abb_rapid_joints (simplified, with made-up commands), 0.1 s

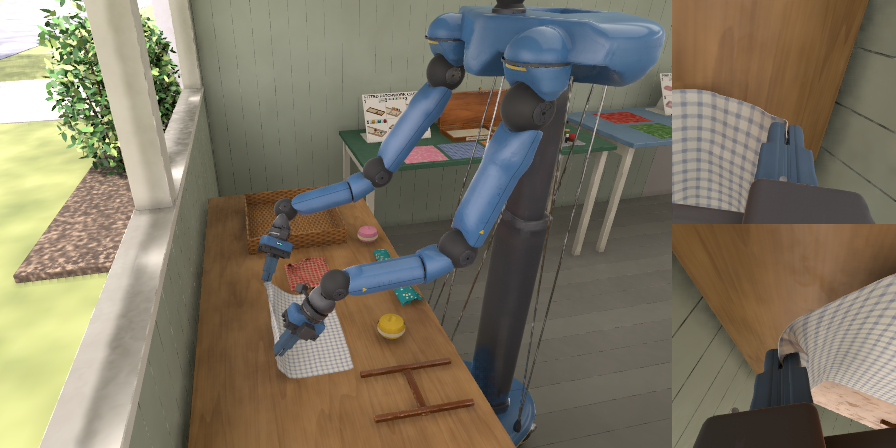R joints 0 28 51 43 -59 61, 675 -81 109, 38 59 -71, -86 -5 -50, 2. L joints 3 15 74 2 -48 87, 668 237 109, 65 0 -76, 76 1 65, 2. Torso joints 803. Base. Camera 700 1114 929, -18 -86 -48, -98 21 -2
T_ROB_R: MoveAbsJ [-0.4,28.3,50.9,42.8,-59.1,61.2], v10, fine, tool0;
T_ROB_R: g_MoveTo 1.7;
T_ROB_L: MoveAbsJ [2.7,14.5,73.8,2.0,-47.7,87.0], v10, fine, tool0;
T_ROB_L: g_MoveTo 1.8;
Set_torso [803.0];
Set_base [0.0,0.0,0.0];

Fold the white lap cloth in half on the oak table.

T_ROB_R: MoveAbsJ [-0.1,26.9,54.8,41.2,-63.5,56.2], v200, fine, tool0;
T_ROB_R: g_MoveTo 2.8;
T_ROB_L: MoveAbsJ [3.0,12.3,78.0,2.4,-50.3,86.7], v200, fine, tool0;
T_ROB_L: g_MoveTo 4.4;
Set_base [0.0,-0.2,0.0];
